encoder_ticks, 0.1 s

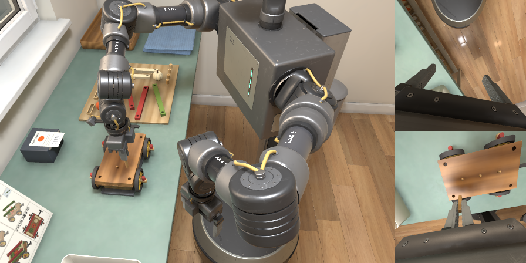R joints 102 -3 -111 83 -70 14 19, 523 2 944, 0 0 -100, -39 -92 0, 9. L joints 113 45 -126 140 -65 -4 -157, 365 299 940, 0 0 -100, -41 91 0, 110. Torso joints 743. Base. Camera 527 727 1761, -23 -65 -72, -94 34 0
3208,2015,790,2994,1247,2210,2267,9,3337,2558,613,3638,1308,2007,260,110,743,0,0,2048

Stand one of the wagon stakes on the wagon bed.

3186,1970,781,2931,1251,2214,2266,0,3337,2555,613,3638,1308,2008,263,110,743,0,0,2048
